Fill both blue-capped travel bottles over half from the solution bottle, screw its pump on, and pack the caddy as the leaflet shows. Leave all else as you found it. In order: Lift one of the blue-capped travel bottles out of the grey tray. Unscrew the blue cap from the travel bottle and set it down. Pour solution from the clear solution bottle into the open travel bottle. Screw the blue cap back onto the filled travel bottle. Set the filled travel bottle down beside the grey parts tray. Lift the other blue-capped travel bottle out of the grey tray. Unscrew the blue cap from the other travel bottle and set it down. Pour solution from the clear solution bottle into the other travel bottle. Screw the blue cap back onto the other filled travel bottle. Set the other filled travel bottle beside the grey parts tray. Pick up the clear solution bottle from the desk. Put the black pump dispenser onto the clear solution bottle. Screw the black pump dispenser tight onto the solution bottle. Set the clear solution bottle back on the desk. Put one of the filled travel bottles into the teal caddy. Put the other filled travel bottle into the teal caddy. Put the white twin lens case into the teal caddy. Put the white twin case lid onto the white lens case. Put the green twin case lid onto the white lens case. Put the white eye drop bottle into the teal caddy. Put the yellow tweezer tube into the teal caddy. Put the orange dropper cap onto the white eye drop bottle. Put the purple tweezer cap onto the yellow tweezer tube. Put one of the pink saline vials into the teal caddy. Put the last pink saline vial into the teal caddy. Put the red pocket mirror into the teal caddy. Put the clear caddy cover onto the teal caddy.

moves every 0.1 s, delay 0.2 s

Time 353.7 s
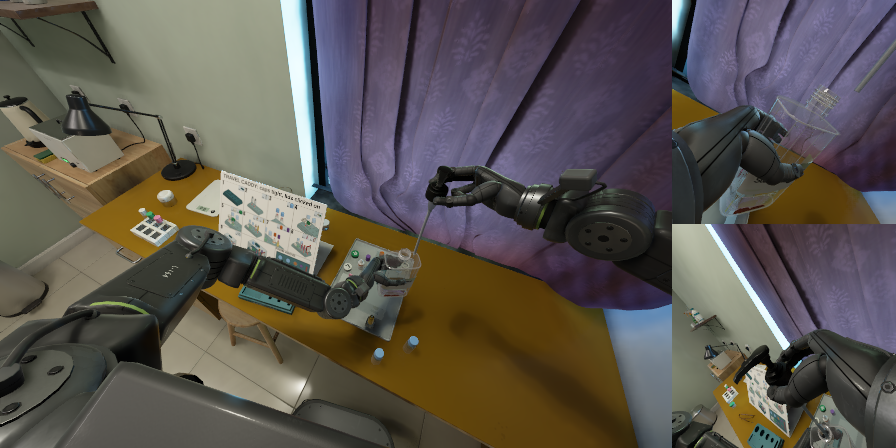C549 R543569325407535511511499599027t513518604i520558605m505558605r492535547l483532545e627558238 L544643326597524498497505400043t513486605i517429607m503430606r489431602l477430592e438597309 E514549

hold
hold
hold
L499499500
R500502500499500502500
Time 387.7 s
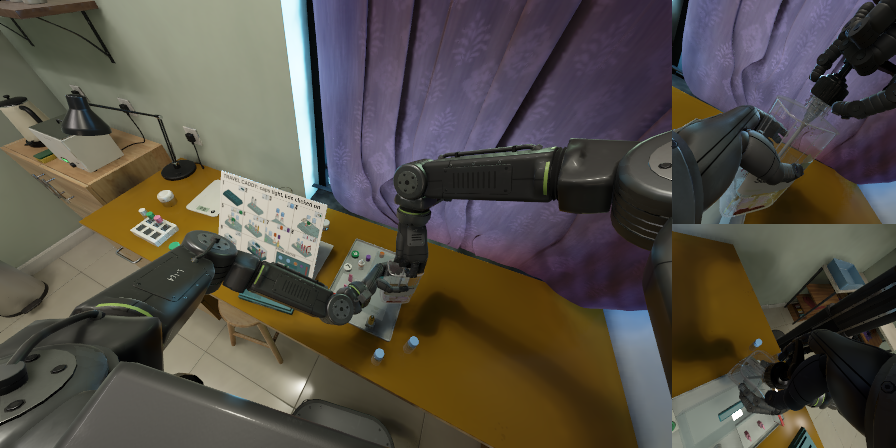C549 R543621326499597523506523403041t512512604i520567605m505566605r492534555l482533550e582538289 L544644325597524497496504400043t514485605i517429607m503430606r489431602l477430592e439597308 E514549

hold
hold
hold
hold
hold
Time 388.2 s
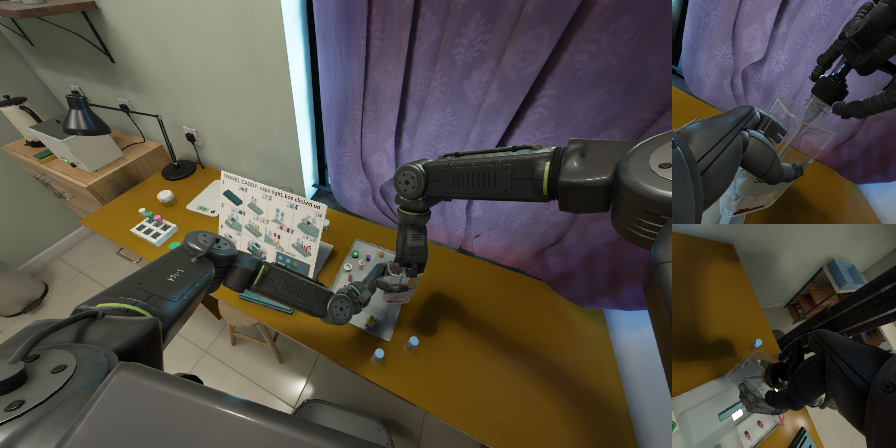C549 R543621326499597523506523403041t512512604i520567605m505566605r492534555l482533550e582538289 L544644325597524497496504400043t514485605i517429607m503430606r489431602l477430592e439597308 E514549

Rt500502500i500498500m500498500
R501500499500502500500t500508500i500493500m500492500
R501500499500503500500t500512500i500489500m500488500
R501500499500506500500t500503500i500497500m500498500
R500499499501512500500t501504499m500499499r500500499
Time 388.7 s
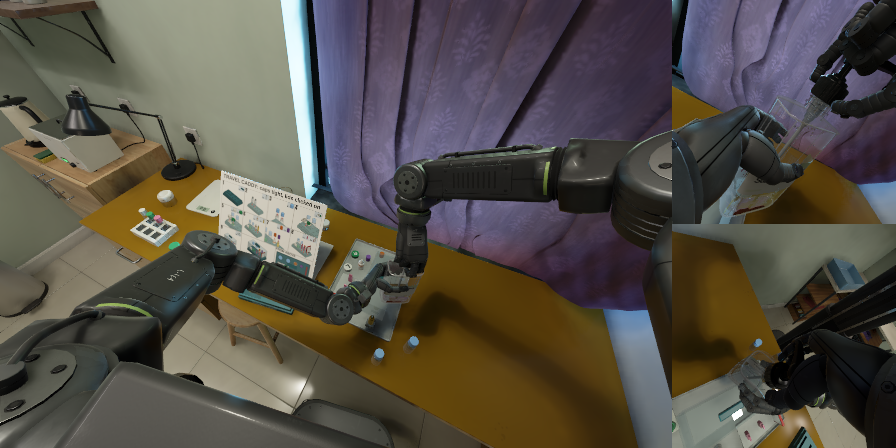C549 R543621326499597523506523403036t512515604i520564605m505563605r492534555l482533550e582539289 L544644325597524497496504400043t514485605i517429607m503430606r489431602l477430592e439597308 E514549

R499499499501521500500t501509498i499499500m500497498r500500498l501500498e503498498
R499500499501537500500t501513497i499495499m500494498r500500497
R499500499501552499500m500494498
R499500499501561499500t502514497i499491498m500491497r500500498l501500498e523506490
R499499500501565500500m500490497r500500498e528509487
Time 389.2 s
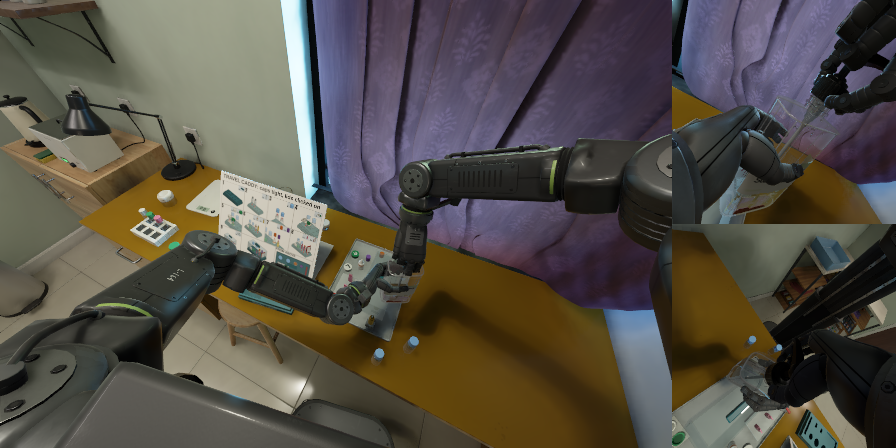C549 R543621326505597524481524405028t512520604i520561605m505561605r492534554l482533548e584538289 L544644325597524497496504400043t514485605i517429607m503430606r489431602l477430592e439597308 E514549

R499499500501566500500r500500498l500500498e531511484
R499499500501567500500m500491498r500500498l500500498
R499500501501567500500
R499499501502567500500t503515496m500492498r500500498l500501498e516490486
R500499501502566500500e515494487
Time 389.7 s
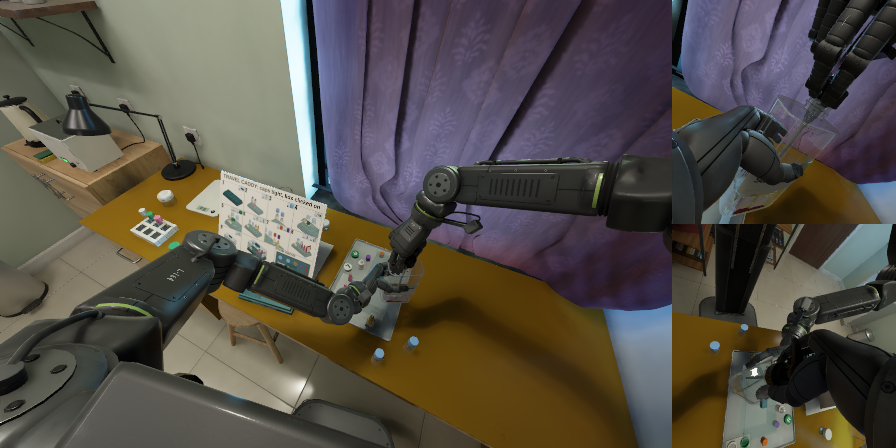C549 R543621326525597509411526462027t512520604i520560605m505559605r492533551l483533546e595540283 L544644325597525497496504400043t513485605i517429607m503430606r489431602l477430592e438597308 E514549

R500499500502566500500e514498488
R501500500501566500500r500501499l500501499e512503491
R501499501502566500500
R501499501502566499500
R500499500502566499500
